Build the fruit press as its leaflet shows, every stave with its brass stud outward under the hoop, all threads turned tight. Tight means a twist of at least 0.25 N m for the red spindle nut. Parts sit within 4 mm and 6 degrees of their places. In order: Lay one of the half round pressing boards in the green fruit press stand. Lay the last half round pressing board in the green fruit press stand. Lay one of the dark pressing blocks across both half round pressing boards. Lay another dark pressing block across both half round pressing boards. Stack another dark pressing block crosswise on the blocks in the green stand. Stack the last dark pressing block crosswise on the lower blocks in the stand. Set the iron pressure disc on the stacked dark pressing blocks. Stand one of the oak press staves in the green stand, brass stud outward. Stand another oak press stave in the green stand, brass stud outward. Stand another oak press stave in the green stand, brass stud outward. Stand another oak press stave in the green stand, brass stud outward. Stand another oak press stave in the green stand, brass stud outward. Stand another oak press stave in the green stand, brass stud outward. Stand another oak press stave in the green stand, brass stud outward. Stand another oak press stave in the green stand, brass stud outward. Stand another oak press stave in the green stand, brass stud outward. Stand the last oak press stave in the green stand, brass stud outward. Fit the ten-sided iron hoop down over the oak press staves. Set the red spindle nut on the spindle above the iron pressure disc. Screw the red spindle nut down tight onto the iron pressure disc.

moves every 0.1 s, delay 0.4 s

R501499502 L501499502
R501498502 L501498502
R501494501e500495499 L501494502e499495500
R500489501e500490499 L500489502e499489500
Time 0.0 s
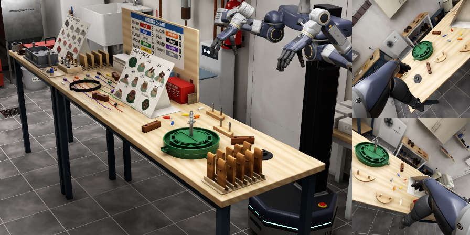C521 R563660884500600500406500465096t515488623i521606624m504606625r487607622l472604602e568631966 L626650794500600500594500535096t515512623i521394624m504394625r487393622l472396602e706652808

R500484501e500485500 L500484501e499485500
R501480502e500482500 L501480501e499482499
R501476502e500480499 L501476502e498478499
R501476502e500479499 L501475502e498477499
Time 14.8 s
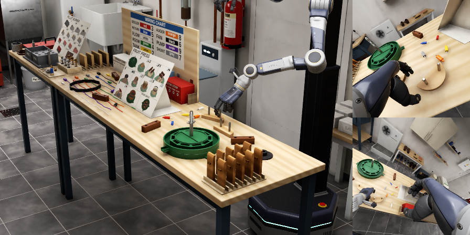C521 R563604884500600500406500465041t515519624i524575625m506575625r490540566l479539560e568575966 L559721845488598517583500555062t515492624i524415625m506415625r491459566l479461559e663655831

hold
L504493496500503500500
L507487489499507499500
L513484477498513499500
L519485467497519499500e514464466
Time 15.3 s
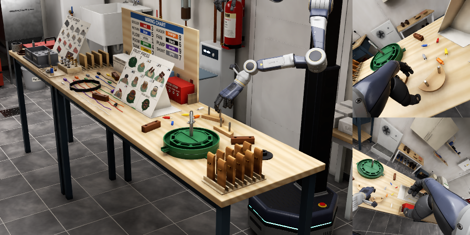C521 R563604884500600500406500465041t515519624i524575625m506575625r490540566l479539560e568575966 L559717845488598517583500555062t515492624i524415625m506415625r491459566l479461559e663653828

L523486463496522498500
L525488463496523498500
L531488466496522499500
L540486472495521500500
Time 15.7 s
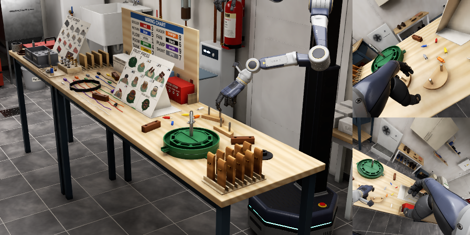C521 R563604884500600500406500465041t515519624i524575625m506575625r490540566l479539560e568575966 L562713840491598517589500546062t515492624i524415625m506415625r491459566l479461559e666648822

L547485483495518500500e534471490
L551486494495514500500
L550488501495511500500
L547490505496509500500
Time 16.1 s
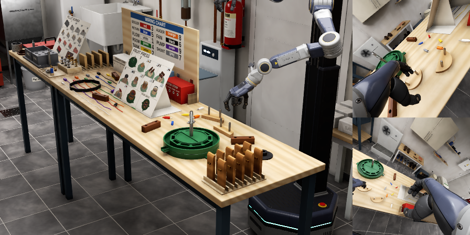C521 R563604884500600500406500465041t515519624i524575625m506575625r490540566l479539560e568575966 L574708823498599512599500513062t515492624i524415625m506415625r491459566l479461559e673629809

L536492505497507499500e530490506
L524494504498504499500e518491504
L512497503e509495502
L504499502500501500500e502498500
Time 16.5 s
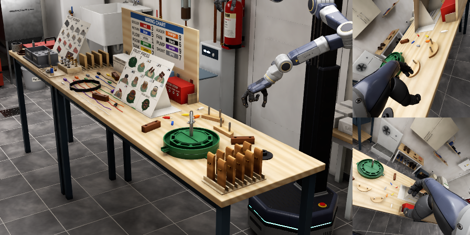C521 R563604884500600500406500465041t515519624i524575625m506575625r490540566l479539560e568575966 L595702818499600504600501491062t515492624i524415625m506415625r491459566l479461559e692619807

Le499499499
hold
hold
B502500501
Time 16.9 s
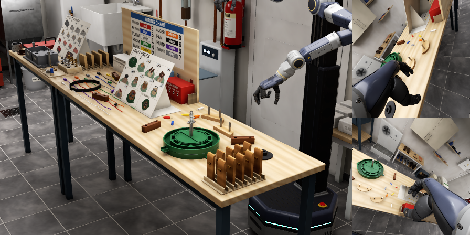C521 R563604884500600500406500465041t515519624i524575625m506575625r490540566l479539560e568575966 L607700819500600500599500484062t515492624i524415625m506415625r491459566l479461559e702615809

B507501502
B514501504
B520501506
B526502507
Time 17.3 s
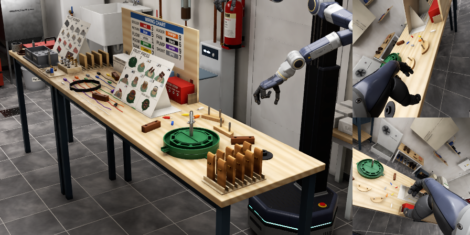C521 R563604884500600500406500465041t515519624i524575625m506575625r490540566l479539560e568575966 L607700819500600500599500483062t515492624i524415625m506415625r491459566l479461559e702615809

B532503509
B537503511
B541503512
B545504513
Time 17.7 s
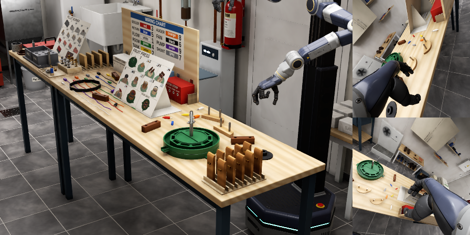C521 R559604880500600500407500464041t515519624i524575625m506575625r490540566l479539560e562575963 L604699816500600500599501485062t515492624i524415625m506415625r491459566l479461559e699615807

B549505514
B552505515
B554505515
B555505516
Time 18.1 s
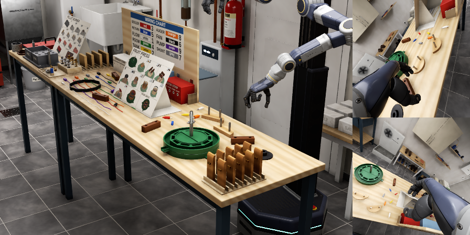C521 R546604869500600500408500461041t515519624i524575625m506575625r490540566l479539560e547575952 L592700806500600500599500488062t515492624i524415625m506415625r491459566l479461559e688615801

B555505516
B555504516
B555504516
B553505516
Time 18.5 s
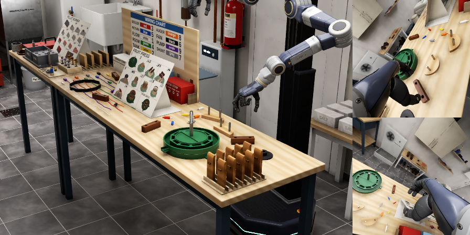C521 R528604853500600500410500457041t515519624i524575625m506575625r490540566l479539560e526575936 L578700793500600500600500492062t515492624i524415625m506415625r491459566l479461559e674615791

B551505515
B548504513
B544503512
B539503512
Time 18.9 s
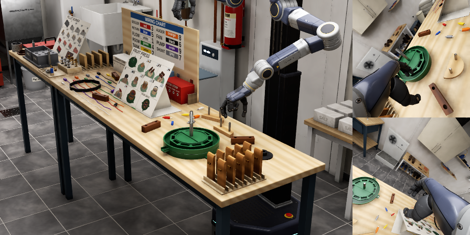C521 R510604835500600500412500452041t515519624i524575625m506575625r490540566l479539560e503575918 L563700777500600500600500497062t515492624i524415625m506415625r491459566l479461559e659615781

B535503511
B529503508
B524502506
B518501505
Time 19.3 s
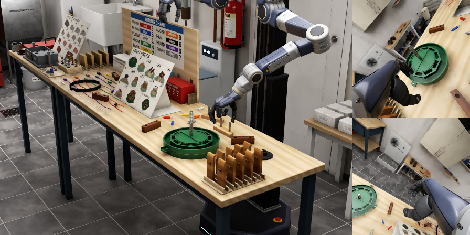C521 R495604818500600501414501448041t515519624i524575625m506575625r490540566l479539560e485575901 L550700762500600500600500501062t515492624i524415625m506415625r491459566l479461559e646615771

B511501504
B505501502
hold
hold
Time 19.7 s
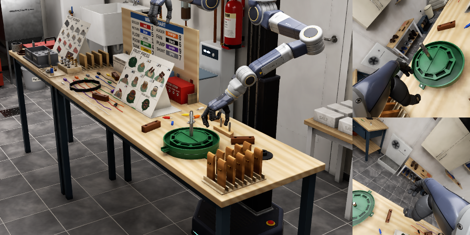C521 R486604808500600500416500446041t515519624i524575625m506575625r490540566l479539560e474575890 L543700753500600500600500504062t515492624i524415625m506415625r491459566l479461559e639615764

hold
hold
hold
L500495508500504500500
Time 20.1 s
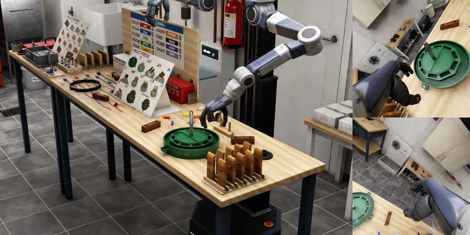C521 R484604805500600500416500445041t515519624i524575625m506575625r490540566l479539560e471575887 L541700751500600500600500505062t515492624i524415625m506415625r491459566l479461559e637615762

L501491517501509500500
L502494531502516500500
L502501545502523500500
L501506552502527499500e492509497
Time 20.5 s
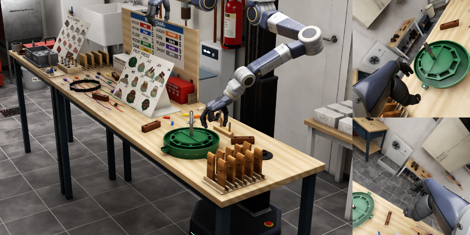C521 R484604805500600500416500446041t515519624i524575625m506575625r490540566l479539560e471575887 L541700751500600500600500505062t515492624i524415625m506415625r491459566l479461559e637615762

L500508554503528499500e486510494
L500508554503529499500e482512493
L501508555503529498500e477512491
L502509555503529498500e470511488
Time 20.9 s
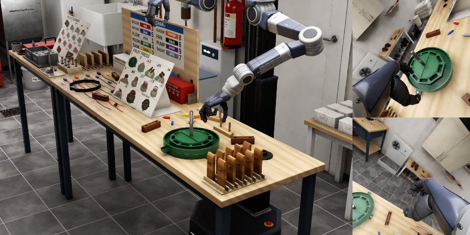C521 R484604805500600500416500445041t515519624i524575625m506575625r490540566l479539560e471575887 L542698764500600502598500481062t515492624i524415625m506415625r491459566l479461559e637616763

L501509555503529498500e464511487
L501508555502529498500
L500508555502529498500
L501509556502529497500
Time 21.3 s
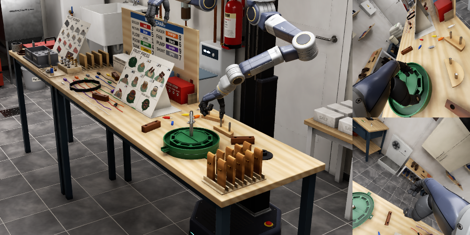C521 R484604805500600500416500446041t515519624i524575625m506575625r490540566l479539560e471575887 L542702788504600505581500441062t515492624i524415625m506415625r491459566l479461559e630621760

L501509555501529497500e438515499
L500508555500529497500
L500508555500529497500
L501508556501529498500
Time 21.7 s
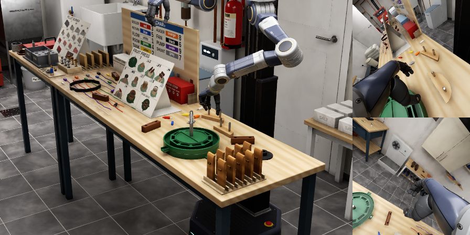C521 R484604805500600500416500446041t515519624i524575625m506575625r490540566l479539560e471575887 L543706812510599506546501411062t515492624i524415625m506415625r491459566l479461559e612626755

L501508556500528498500e435518534
L502509553499526498500e438514540
L502510547500524498500e449512543
L502510533500517498500
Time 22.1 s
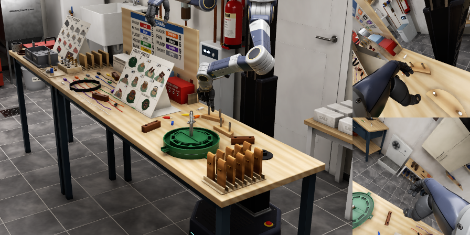C521 R484604805500600500416500446041t515519624i524575625m506575625r490540566l479539560e471575887 L543710836517599500503500400062t515492624i524415625m506415625r491459566l479461559e583634758

L502509519500509499500
L502505508501504500500
L501501502501501501500
L501500500
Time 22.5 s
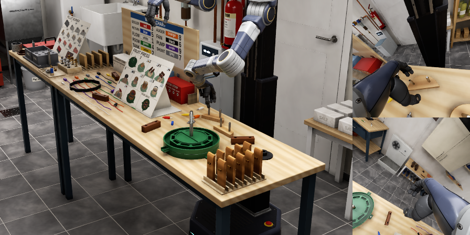C521 R484604806500600500416500446041t515519624i524575625m506575625r490540566l479539560e471575887 L544715858519598492463500407062t515492624i524415625m506415625r491459566l479461559e556641776

hold
hold
hold
L500506500
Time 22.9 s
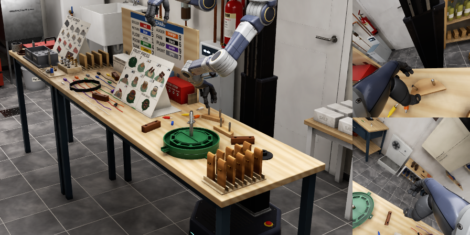C521 R484604806500600500416500445041t515519624i524575625m506575625r490540566l479539560e471575887 L544717863519598491454501411062t515492624i524415625m506415625r491459566l479461559e552643782

L500513500
L501518500
L501521500
L500521500
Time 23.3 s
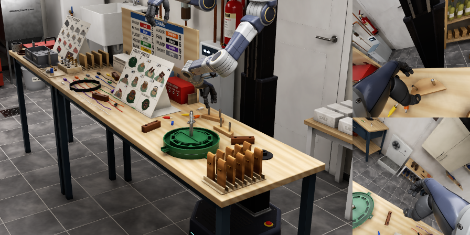C521 R484604806500600500416500445041t515519624i524575625m506575625r490540566l479539560e471575887 L544717863519598491455501411062t515492624i524415625m506415625r491459566l479461559e552643782

L500520501e499506508
L501517501499500501500
L501512500
L501506500
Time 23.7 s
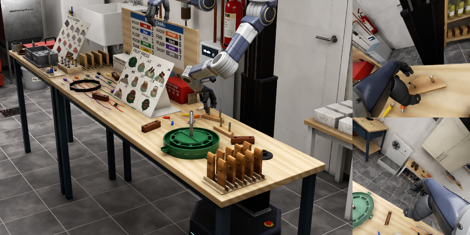C521 R484604806500600500416500445041t515519624i524575625m506575625r490540566l479539560e471575887 L544725863519598491455501411062t515492624i524415625m506415625r491459566l479461559e554646784

hold
hold
Lt500494500i500504500m500504500
Lt500486500i500512500m500512500
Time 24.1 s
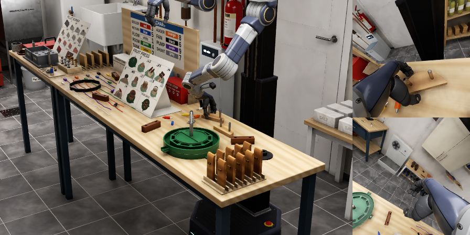C521 R484604806500600500416500446041t515519624i524575625m506575625r490540566l479539560e471575887 L544733863518598490455500411062t515492624i524415625m506415625r491459566l479461559e554649787

Li500512500m500512500
Lt499500500i500499500m500499500
Lt500495499i499501499m500497499r499500498l500500499
Lt501487498i499506499m500501499r499500497l500500497
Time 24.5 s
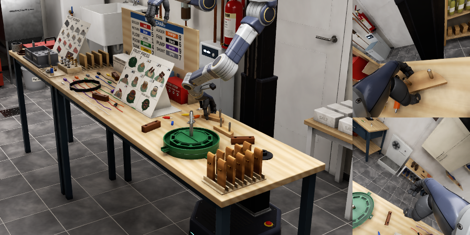C521 R484604806500600500416500445041t515519624i524575625m506575625r490540566l479539560e471575887 L544733863518598490455500411056t515488624i524418625m506417625r491459566l479461559e554649787

Lt502483497i499509499m500507498
Li499510499r500500497l501500497
Lt502482497i499515498m500508499r500500497
Lm500507499l501499498
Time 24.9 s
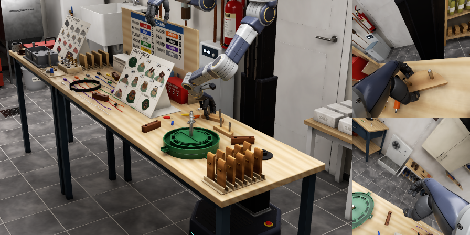C521 R484604806500600500416500445041t515519624i524575625m506575625r490540566l479539560e471575887 L544733863518598490455500411047t515483624i524420625m506422624r490459565l479461559e554649787

Lr500500497l500500498
Ll500500498
hold
L500498500r500499497l500499498
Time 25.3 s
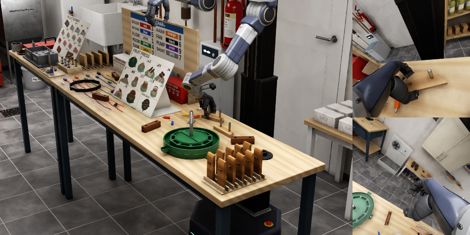C521 R484604806500600500416500445041t515519624i524575625m506575625r490540566l479539560e471575887 L544733863518598490455500411042t515481624i524421625m506426624r490460561l479461555e554649787

L499492499
L497485496500501500500
L488482485500502500500
L479482475500503500500t503481496i498514498m500507499r500498499l500499499
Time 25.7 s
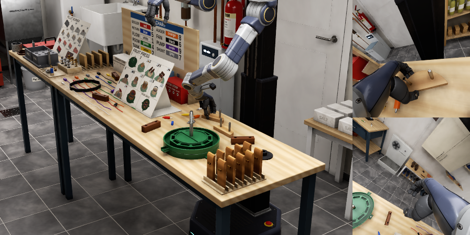C521 R484604806500600500416500445041t515519624i524575625m506575625r490540566l479539560e471575887 L544733863518598490455500411042t515481624i524422625m506426624r490460559l479461553e554649787

L473485467500505500500t502489498e493485490
L470488464500506499500t498512503i501495502m500497502r500501509l501502508e490484493
L471489463500505499500r500502510l501502509e491486495
L483493477500503500500
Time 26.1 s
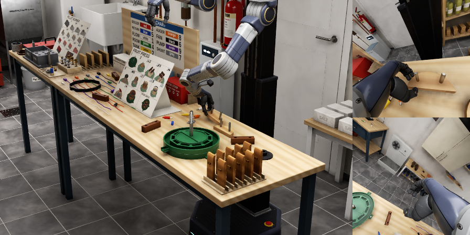C521 R484604806500600500416500445041t515519624i524575625m506575625r490540566l479539560e471575887 L540727858518598490453500412022t516468622i523431624m506431623r490459557l478460551e553646784

Ll500500502
hold
L501499501500500500500
Lt500502501i500497501m500501499
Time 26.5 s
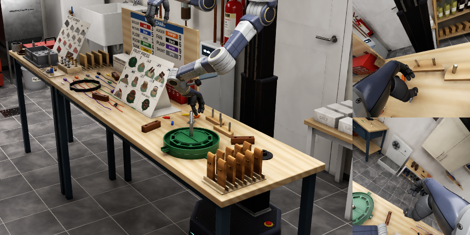C521 R484604806500600500416500446041t515519624i524575625m506575625r490540566l479539560e471575887 L527721842518598489446500416030t515475624i523430626m506430625r490460565l479461559e550640781

L501500500t500511502i498487502m499513492
Lt500522501i495476500m499524475
Lt501526499i495472498m500521462
Lt501523497i495482497m501512465
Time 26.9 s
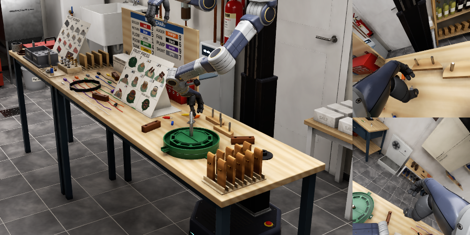C521 R484604806500600500416500445041t515519624i524575625m506575625r490540566l479539560e471575887 L527721842518598490446501416033t515477624i524429626m506429625r490460566l479461560e550639780

Lt500515497i496490497m501504480
Lt500507498
Lm500500495
hold
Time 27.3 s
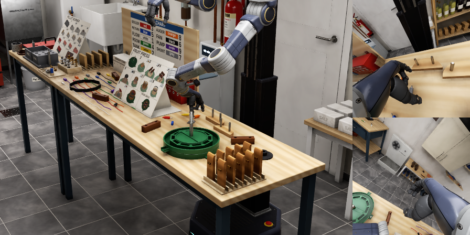C521 R484604806500600500416500445041t515519624i524575625m506575625r490540566l479539560e471575887 L527721842518598489446501416059t515502625i519400626m505455591r490460566l479461560e550639780

Lm500500497
hold
hold
L502491501500502500500t500494502i500506502
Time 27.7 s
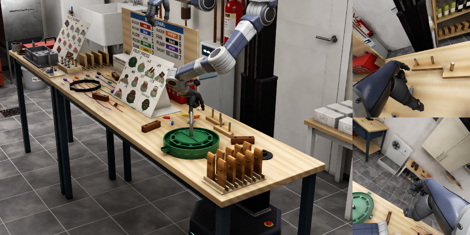C521 R484604806500600500416500445041t515519624i524575625m506575625r490540566l479539560e471575887 L527721842518598489446501416071t515512623i516395623m506457576r490460566l479461560e550639780

L503483501500505501500
L506481502501512502500t500495501
L510483503501521501500
L513489503501526501500e483489510
L514496504502528502500e484491512
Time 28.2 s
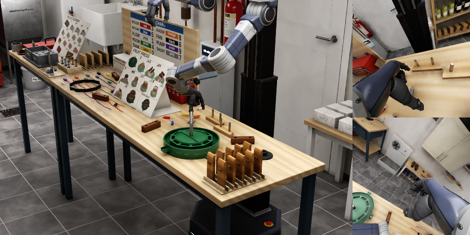C521 R484604806500600500416500445041t515519624i524575625m506575625r490540566l479539560e471575887 L527719842517598489444501417067t515509624i516398625m506457574r490460566l479461560e550639780

L513500504502529502500e485495514
L514500503502530501500e486496515
L514500503503529501500e487496515
L513501503503529501500e489496514
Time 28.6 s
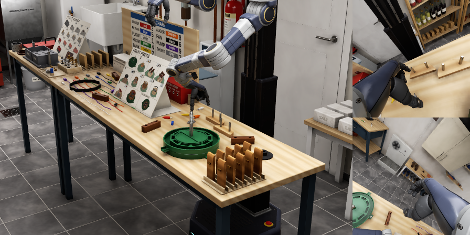C521 R484604806500600500416500445041t515519624i524575625m506575625r490540566l479539560e471575887 L531713843510599486420500440062t515506624i516400625m506457574r490460566l479461560e545635781

L514501503502529500500e489497515
L514500503502529500500e489496515
L513500502503529499500e490496515
L513501502503528499500e491496515
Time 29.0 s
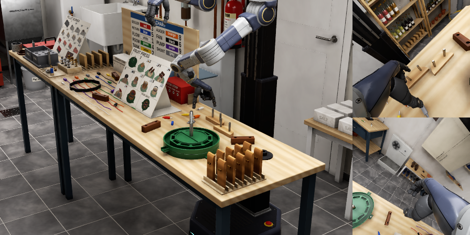C521 R484604806500600500416500446041t515519624i524575625m506575625r490540566l479539560e471575887 L536713844502599488402500481062t515506624i516400625m506457574r490460566l479461560e540632787

L513501502502528499500e491496516
L513500503502529499500e491496517
L513500503503529499500e492497517
L513501503502528498500e493497517
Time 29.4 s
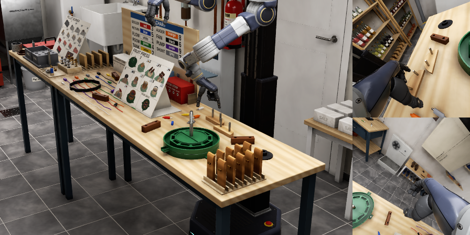C521 R484604806500600500416500445041t515519624i524575625m506575625r490540566l479539560e471575887 L542714845498600492403500526062t515506624i516400625m506457574r490460566l479461560e535631794

L512502502501527498500e494498517
L510504502501524498500e495499516
L508506502501517499500
L505506501501510499500
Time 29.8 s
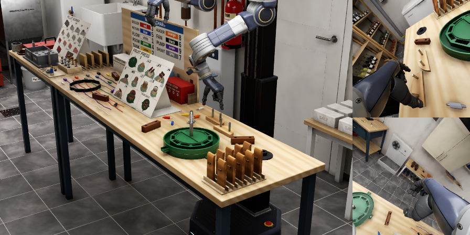C521 R484604806500600500416500445041t515519624i524575625m506575625r490540566l479539560e471575887 L547714847497600498424499565062t515506624i516400625m506457574r490460566l479461560e531629801

L503504500
L501501501500501500500
L501500501
hold
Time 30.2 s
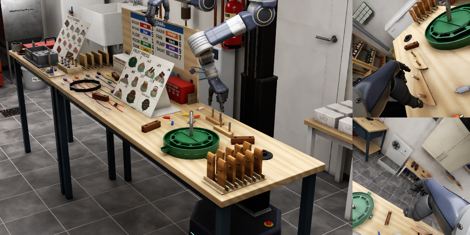C521 R484604806500600500416500445041t515519624i524575625m506575625r490540566l479539560e471575887 L551716848499600500448500586062t515506624i516400625m506457574r490460566l479461560e529629808

hold
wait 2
L501500499
hold
hold
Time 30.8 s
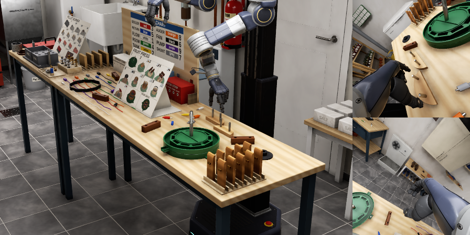C521 R484604806500600500416500446041t515519624i524575625m506575625r490540566l479539560e471575887 L551717848500600500450500587062t515506624i516400625m506457574r490460566l479461560e529630809

hold
L502507502
L502515503
L501517502
L501514500
L501508500
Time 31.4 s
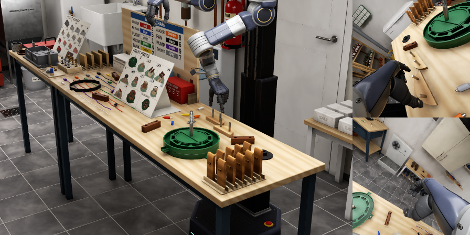C521 R484604806500600500416500445041t515519624i524575625m506575625r490540566l479539560e471575887 L551717847500600500450500587062t515506624i516400625m506457574r490460566l479461560e529630809

hold
L501500500
Lt500496500i500504500
Lt500488500i500512500
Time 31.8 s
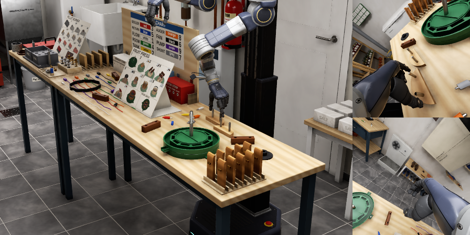C521 R484604806500600500416500445041t515519624i524575625m506575625r490540566l479539560e471575887 L551724848500600500450500587062t515506624i516400625m506457574r490460566l479461560e530633811

Lt500488500i500511500
Lt500498500i500501500
Lt500497501i500503501m500500499r500500499l500500499
Lt500491501i500509501m500500497r500500497l500500497
Lt500489501i500511501m500500497l501500497
